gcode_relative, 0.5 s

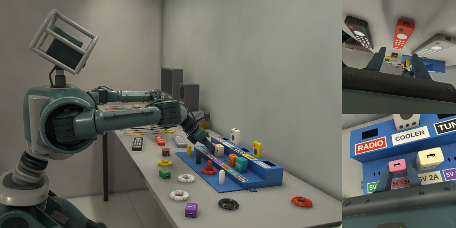R 639 -25 41, 71 0 -71, 0 -100 0, 33. L 502 309 61, -11 -72 -68, 99 -16 1, 60. Base. Camera 16 -1301 463, 32 93 -19, 95 -32 2

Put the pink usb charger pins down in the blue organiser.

T1 G91 G1 X0.0 Y0.0 Z0.0 A-0.1 B-0.1 C0.0 S48.2
T2 G91 G1 X-3.3 Y-15.6 Z-36.3 A-0.4 B0.3 C0.5 S59.8
